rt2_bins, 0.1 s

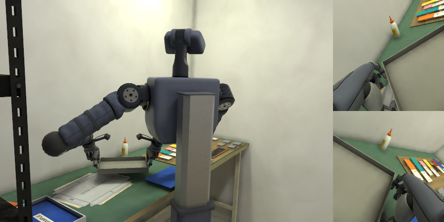R 355 46 62, 3 16 -99, 98 -18 0, 39, tips 14 9 116, 15 84 117, 6 43 75, -10 40 66, -22 39 60. L 407 315 65, -3 -16 -99, -98 21 -1, 39, tips 15 -10 115, 15 -85 116, 6 -43 75, -10 -40 67, -22 -39 60. Base. Camera -1014 466 583, 92 -35 -15, -35 -94 3

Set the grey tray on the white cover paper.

0 128 128 128 128 128 128 151 128 128 128 128 128 128 128 128 128 128 128 128 128 128 128 128 128 128 128 128 128 152 128 128 128 128 128 128 128 128 128 128 128 128 128 128 128 128 128 128
